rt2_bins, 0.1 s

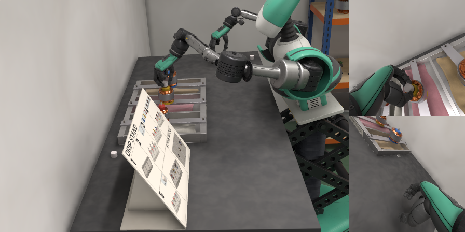R 318 -547 86, 2 -2 -100, 95 30 1, 42, tips 15 18 124, 23 76 126, 6 76 125, -10 40 66, -21 39 60. L 607 -30 141, -3 -3 -100, -98 -19 3, 15, tips 15 -31 124, 24 -61 125, 6 -61 125, -10 -43 56, -22 -42 51. Base. Camera 539 1632 845, 2 -89 -46, -100 1 -7

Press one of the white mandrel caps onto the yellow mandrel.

0 128 128 128 128 128 128 142 128 128 128 128 128 128 128 128 128 128 128 128 128 128 128 128 128 128 128 128 128 254 129 128 128 128 128 128 128 128 128 128 128 128 128 128 128 128 128 128
